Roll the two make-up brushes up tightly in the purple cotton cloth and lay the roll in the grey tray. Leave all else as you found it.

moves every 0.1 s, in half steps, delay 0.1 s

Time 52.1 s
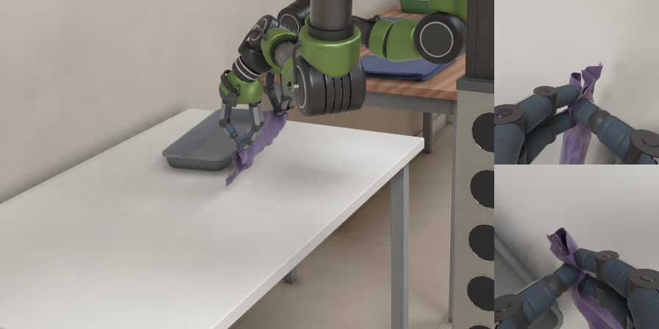C522 R508646714497600503563504422000t500494646i512506647m488506648e589593646 L486646661494600502405494532000t500505646i512494647m488494647e525591570

R500496498 L501498496500500498500
hold
hold
hold
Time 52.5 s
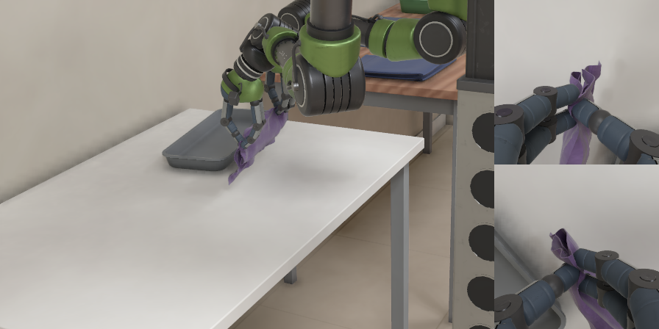C522 R508645715497600504562505422000t500494646i512506647m488506648e589593646 L487645662495600502405495532000t500505646i512494647m488494647e525591571

hold
hold
hold
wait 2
B502497499
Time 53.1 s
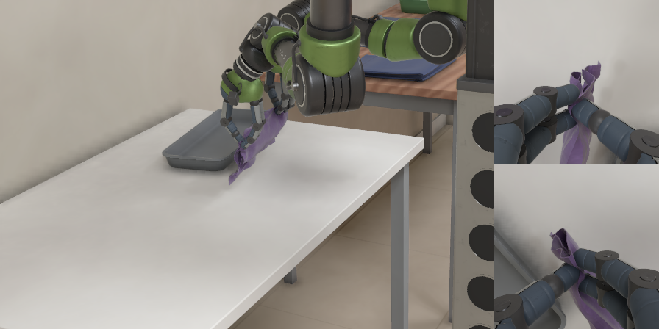C522 R508645715497600504562505422000t500494646i512506647m488506648e589593646 L487645662495600502405495532000t500505646i512494647m488494647e525591571

B510488496
B519476492
B528465489
B533458487
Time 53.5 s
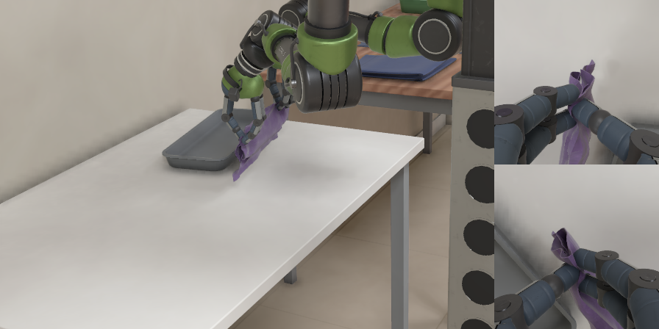C522 R510644723497600505561506421000t500494646i512506647m488506648e589593652 L487645670495600503406495533000t500505646i512494647m488494647e524591578

B535456486
B532459486
B526467488
L502494486 B517478492
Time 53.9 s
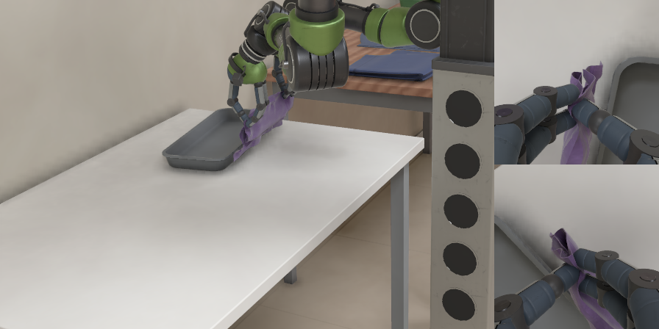C522 R514646752497600503558504418000t500494646i512506647m488506648e591593675 L490646701495600501407495537000t500505646i512494647m488494647e523591603

B507491497
hold
hold
hold
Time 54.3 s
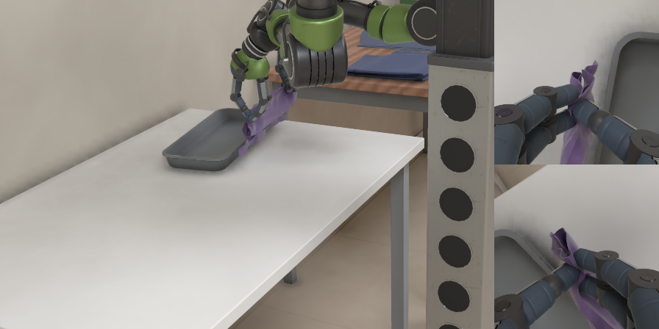C522 R516645755497600504557505418000t500494646i512506647m488506648e593593682 L491645704495600502408495538000t500505646i512494647m488494647e523591610

hold
hold
hold
hold
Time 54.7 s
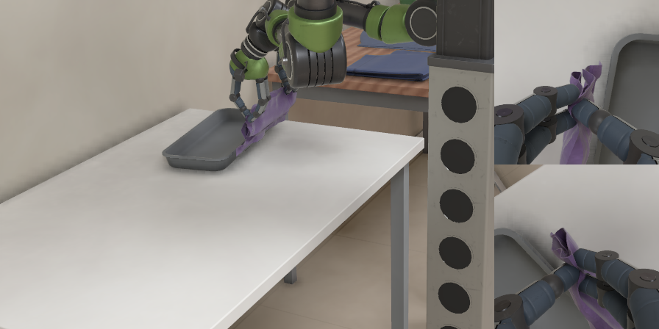C522 R515646756497600504557505418000t500494646i512506647m488506648e592593682 L490645705495600502408495538000t500505646i512494647m488494647e523591611

hold
hold
hold
hold
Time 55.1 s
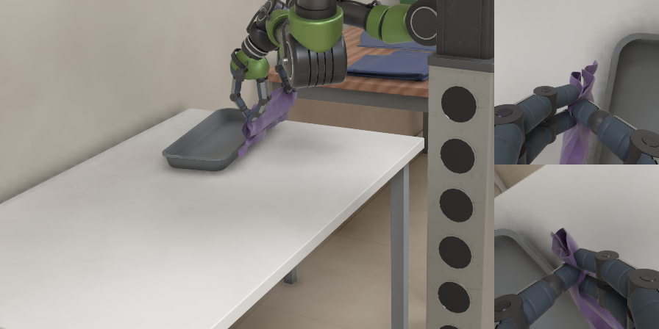C522 R516645756497600504557505418000t500494646i512506647m488506648e592593682 L491645704495600502408495538000t500505646i512494647m488494647e523591611

hold
hold
R502498498
hold
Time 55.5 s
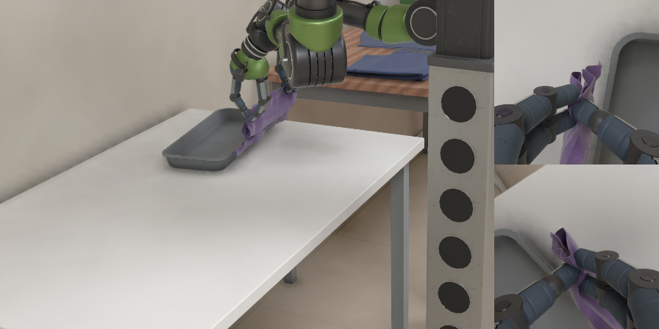C522 R516645756497600504557505418000t500494646i512506647m488506648e592593682 L491645705495600502408495538000t500505646i512494647m488494647e523591611

hold
R496506501 L496506501
R489516508 L489516506
R476530518 L476532514500498500500
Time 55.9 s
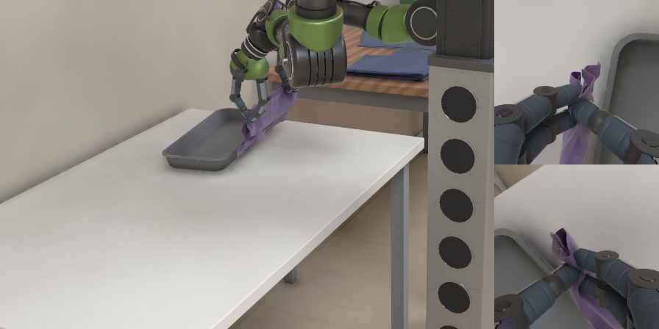C522 R515646756497600504557505418000t500494646i512506647m488506648e592593682 L490646705495600502408495538000t500505646i512494647m488494647e523591611

R465540525 L463542522
R450540532502498502500 L448540528500498502500
R439532535 L436532532
R429526537 L426526533501500504500
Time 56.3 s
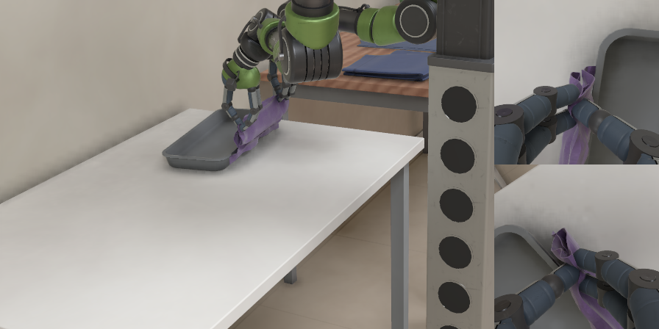C522 R509652760497600504557505418000t500494646i512506647m488506648e587592686 L484652709495600502407495537000t500505646i512494647m488494647e521590616

R425522537504500501500 L424522533503500504500
R425524537505500503500 L424526533503500504500
R426528535 L424528533503500504500
R426528535505500503500t500523487 L424530533503500506500
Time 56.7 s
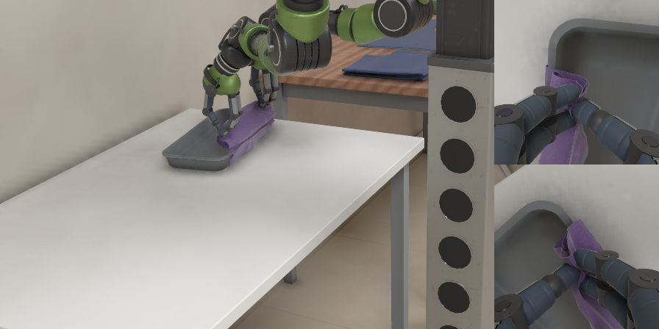C522 R497657767496600506558507419000t500494646i512506647m488506648e577590694 L472657715494600502407493537000t500505646i512494647m488494647e517587624

R426524535 L424526533
R426520535505500503500 L424522531
R426516535 L426516531503500504500
R430512533505502505500 L429512529503500506500
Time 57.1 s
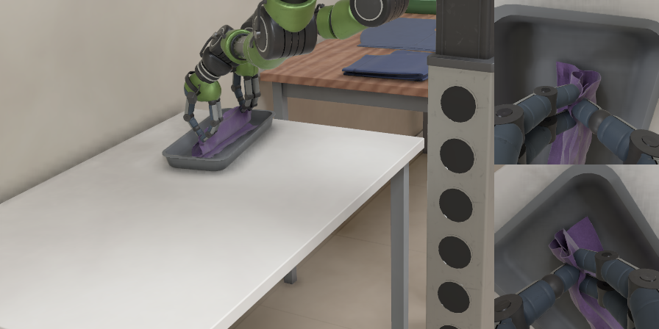C522 R485661773495600507558509419000t500494646i512506647m488506648e565585702 L460661721492600503408491537000t500505646i512494647m488494647e511583633

R438508529507502505500 L437510527503500508500
R458508518511500508500 L456510519506500513500
R481510507516500512500 L481512507507500519500
R509516495520500515500 L509516491509500523500
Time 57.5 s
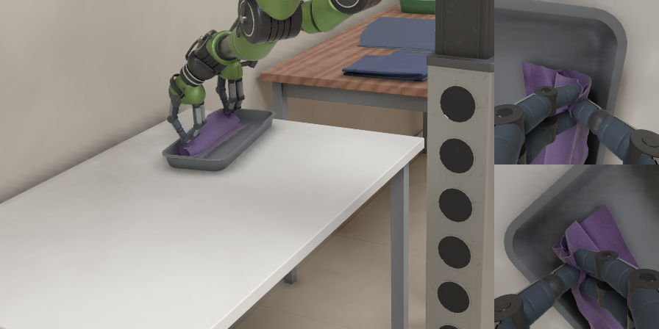C522 R475663777492599511557514419000t500494646i512506647m488506648e555578709 L450663725487599505408486537000t500505646i512494647m488494647e505577642

R532520483523500517500 L532520481510500527500
R545524477523500517500 L543524475512500527500
R547528475522500515500 L545528475510500525500
R541530480518500512500 L539530478509500521500
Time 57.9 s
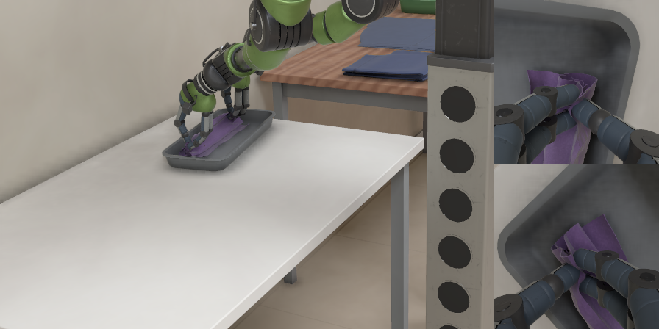C522 R479667775483596523555528422000t500494646i512506647m488506648e561583703 L454667723473596510411471536000t500505646i512494647m488494647e509580638

R534532483516500510500 L532532481506500515500
R525526488 L522528485506500511500
R517520491507500505500 L515520490503500508500
R511510494 L509512491
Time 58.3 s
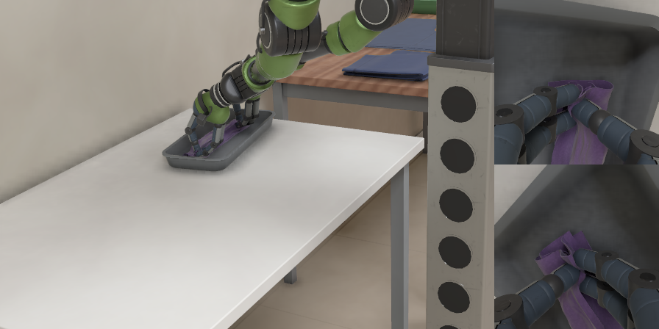C522 R483672773478593530554537425000t500494646i512506647m488506648e568586698 L458672721465593514414463535000t500505646i512494647m488494647e513582636

hold
hold
hold
hold
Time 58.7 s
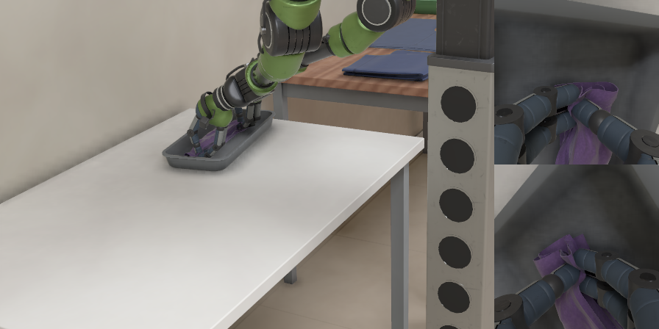C522 R484673772477592531554539425000t500494646i512506647m488506648e568587698 L459672721464592515414461534000t500505646i512494647m488494647e514582636

hold
R504498501 L499498496i500518491
R504494501502502500500t500515491i500488493m500488493 L499496496t500486492i500511494m500510494
R502492502t500497497i500504498m500504498 L499494496t500504498i500496498m500495498
R502492500t500483499i500516499m500516499 L497492496t500518499i500484499m500484499
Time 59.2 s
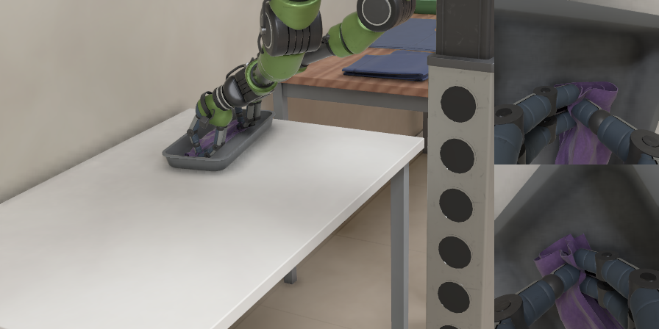C522 R484672773477592532554539425000t500494646i512506647m488507647e568587698 L459672721464592515415461535000t500505645i512493647m488494647e514582636

R500490500t500480500i500519500m500518500 L497492496t500521500i500482500m500481500
R500490500t500482501m500516500 L498490498t500519501i500484501m500484501
R504484499498500498500t500492500i500508500m500508500 L502484498500500498500t500508501i500493501m500492501
R508478497493500495500t500498500i500502500m500503500 L506478497497500494500i500498500m500498500
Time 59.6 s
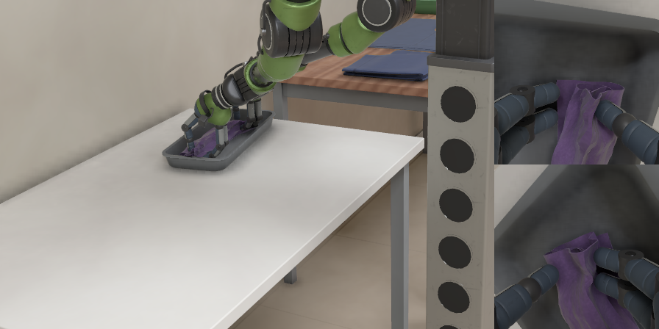C522 R484671773478592532553539425030t500475645i512523647m488523646e569587697 L459671721464592514414461535031t500525645i512477647m488477647e514582635

R514462496487502492500 L511462494494498487500t500499500
R517446491482500488500 L517446491493500481500
R528426486478500485500 L528426486490500475500
R539410478475498483500 L539410480490500471500
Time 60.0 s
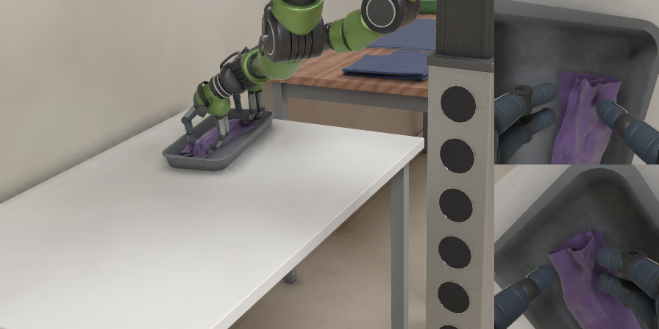C522 R486665773482595526554531422032t500475645i512524646m488524646e571588697 L460665720471595511412469535032t500525645i512476647m488476646e515584631

R548398471475498481500 L551398474490500471500
R552396470475498483500 L554396472490502473500
R547412473480498487500 L549412475491502477500
R535434479484498490500 L538436480491502483500
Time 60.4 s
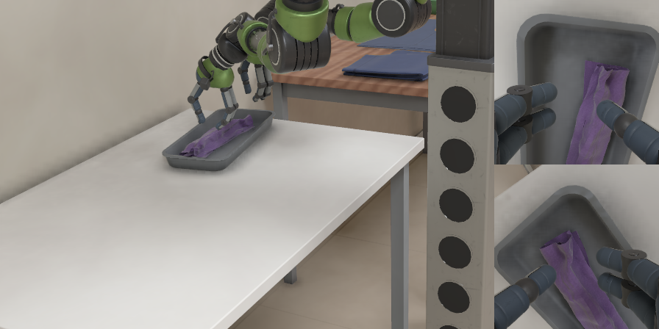C522 R494649768491599513557515419032t500475645i512524646m488524646e576590694 L468649716486599506408485536032t500525645i512476647m488476646e517587624

R522462487 L523462489
hold
hold
hold
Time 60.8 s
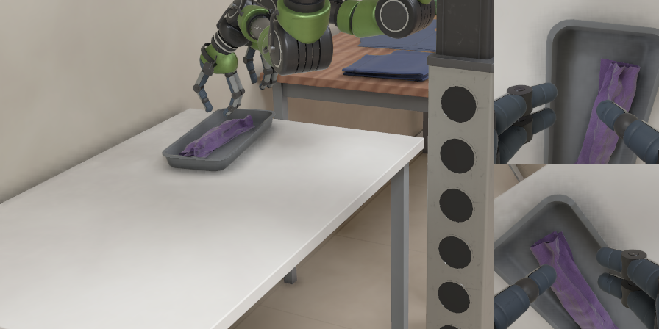C522 R497643766494600507558509419032t500475645i512524646m488524646e578590693 L472643714492600503408491537032t500525645i512476647m488476646e517588623

hold
hold
hold
R500496498 L500498498
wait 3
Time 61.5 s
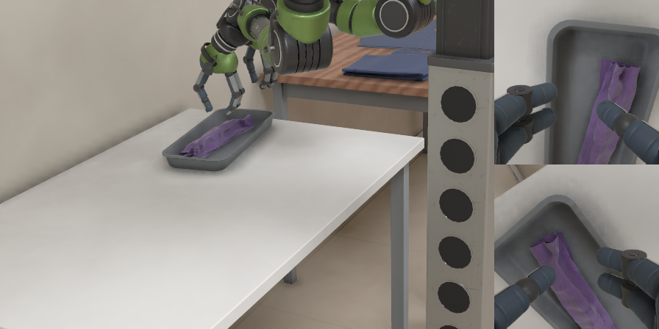C522 R497643766495600507558509419032t500475645i512524646m488524646e578590693 L472643714492600503408491537032t500525645i512476647m488476646e517588623

hold
hold
hold
hold
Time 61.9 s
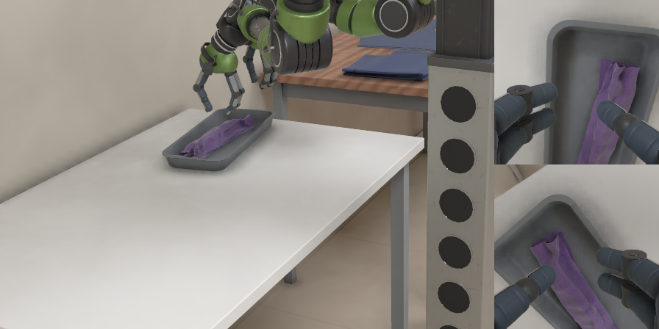C522 R497643766495600507558509419032t500475645i512524646m488524646e578590693 L472643714492600503408491537032t500525645i512476647m488476646e517588623

hold
hold
hold
hold
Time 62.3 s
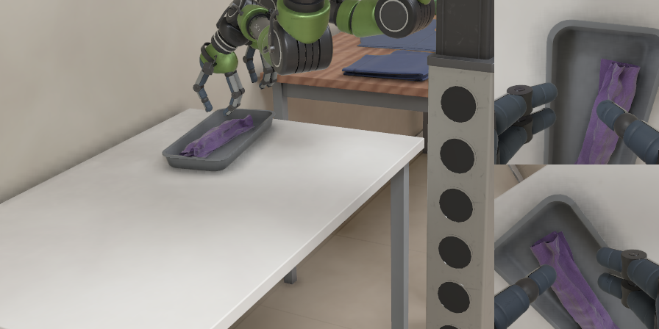C522 R497643766495600507558509419032t500475645i512524646m488524646e578590693 L472643714492600503408491537032t500525645i512476647m488476646e517588623

done
